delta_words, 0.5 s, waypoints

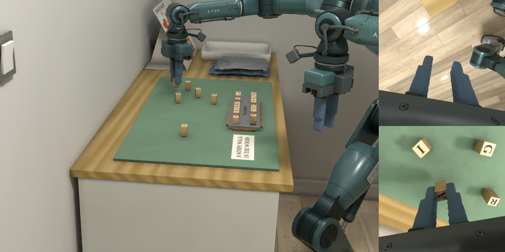R -33 502 1703, -1 100 -1, 59 0 -80, 15. L 293 413 1089, 0 100 -1, 76 0 65, 27. Base. Camera 562, 1 36 93, 100 -2 0

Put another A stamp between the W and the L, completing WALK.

R right 91 up 35 near 53 ccw 22 close 4 L right 0 tipaway 0
